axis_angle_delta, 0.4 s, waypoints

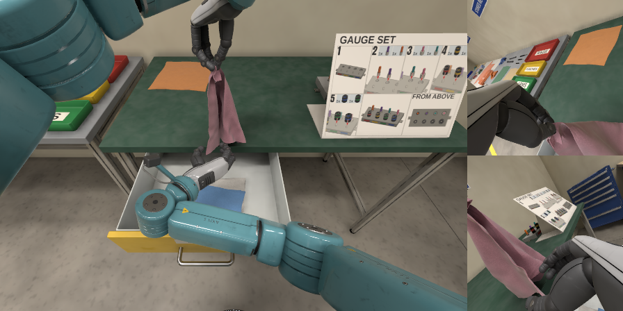R 530 57 923, 96 10 -28, 10 -99 0, 40, tips 15 19 124, 21 74 125, 4 74 125. L 598 39 1117, 0 0 -100, -50 -86 0, 0, tips 16 -46 122, 19 -57 125, 4 -49 122. Base. Head 0 49. Camera 166 0 1311, 66 0 -75, 0 -100 0

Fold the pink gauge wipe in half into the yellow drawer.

right position: 1.0 0.0 -0.2; rotation: 0.32 0.95 0.03 0.2; thumb: -0.1 0.0 0.0; index: 0.0 0.0 0.0; middle: 0.0 -0.1 -0.1
left position: 0.0 0.0 0.0; rotation: 0.59 -0.46 -0.67 0.3; thumb: 0.2 -2.1 -1.1; index: 0.1 1.8 -0.8; middle: 0.0 0.1 -0.1
base: 0.0 0.0 0.0
